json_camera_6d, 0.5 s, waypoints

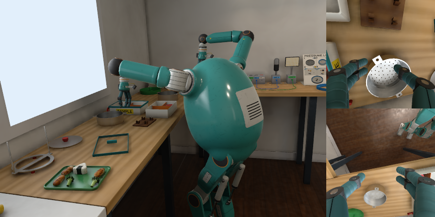R 286 -273 1973, -1 96 30, -44 26 -86, 70, tips 0 -44 146, 12 43 147, -12 43 147. L -249 -22 1705, -1 100 8, -37 7 -93, 58, tips 0 38 146, 12 -37 147, -12 -37 146. Base. Camera 507, -7 -96 -26
{"right": {"position": [0.286, -0.273, 1.973], "rotation": [0.898, 0.137, -0.417, -0.439, 0.261, -0.860], "gripper": 0.070, "thumb": [0.000, -0.044, 0.146], "index": [0.012, 0.043, 0.147], "middle": [-0.012, 0.043, 0.147]}, "left": {"position": [-0.249, -0.022, 1.705], "rotation": [0.929, 0.043, -0.367, -0.369, 0.069, -0.927], "gripper": 0.058, "thumb": [0.000, 0.038, 0.146], "index": [0.012, -0.037, 0.147], "middle": [-0.012, -0.037, 0.146]}, "base": [0.000, 0.000, 0.000]}

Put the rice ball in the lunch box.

{"right": {"position": [0.286, -0.273, 1.973], "rotation": [0.898, 0.136, -0.418, -0.439, 0.262, -0.859], "gripper": 0.070, "thumb": [0.000, -0.044, 0.146], "index": [0.012, 0.043, 0.147], "middle": [-0.012, 0.043, 0.147]}, "left": {"position": [-0.350, 0.041, 1.544], "rotation": [0.951, 0.031, -0.307, -0.309, 0.126, -0.943], "gripper": 0.058, "thumb": [0.000, 0.038, 0.146], "index": [0.012, -0.037, 0.147], "middle": [-0.012, -0.037, 0.146]}, "base": [0.000, 0.000, 0.000]}
